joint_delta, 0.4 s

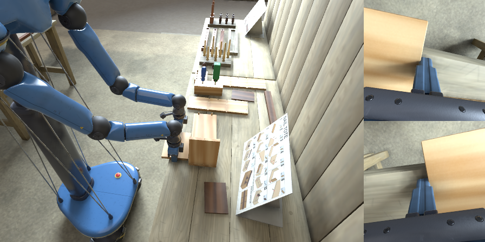R joints -24 29 53 -1 -82 22, 548 -11 14, -1 -3 -100, -4 100 -3, 0. L joints -4 18 70 -2 -88 7, 538 191 14, -1 3 -100, -6 100 3, 0. Torso joints 717. Base. Camera 712 -723 993, -12 71 -69, 99 17 -1

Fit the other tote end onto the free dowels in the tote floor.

R514487522514498482501 L514495508515501484500 B500500500
